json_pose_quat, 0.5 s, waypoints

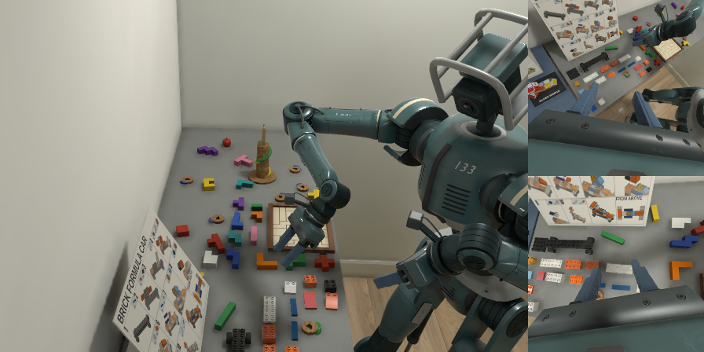R 458 -151 177, 61 -9 -79, -14 -99 0, 54. L 419 235 394, 24 -66 -71, -94 -34 0, 62. Base. Camera 1034 968 1135, -36 -79 -50, -92 40 3
{"right": {"position": [0.458, -0.151, 0.177], "rotation": [0.024, 0.944, -0.065, 0.323], "gripper": 0.054}, "left": {"position": [0.419, 0.235, 0.394], "rotation": [0.218, 0.756, -0.532, 0.313], "gripper": 0.062}, "base": [0.000, 0.000, 0.000]}

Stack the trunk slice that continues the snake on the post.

{"right": {"position": [0.420, -0.045, 0.049], "rotation": [0.104, 0.898, -0.297, 0.308]}, "left": {"position": [0.418, 0.235, 0.394], "rotation": [0.219, 0.756, -0.532, 0.313]}}
